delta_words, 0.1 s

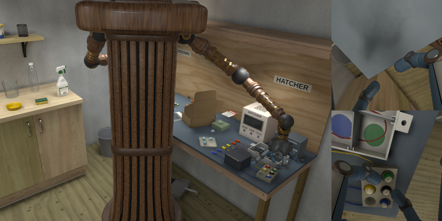R 675 959 1375, 0 100 0, 14 0 -99, 32, tips 0 -26 163, 140 0 163, 1 25 163, -143 0 160. L -255 839 2323, 1 100 0, 78 -1 -62, 46, tips 0 32 163, 144 0 159, 0 -33 163, -146 0 157. Base. Camera 1858, 1 42 91, 100 -3 0

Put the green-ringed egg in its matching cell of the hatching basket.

R down 1 near 4 cw 4 open 1t500500500i506500494m500500500r497500497 L right 0 tipaway 0t500500500i503500497m500500500r500500501 B500500500
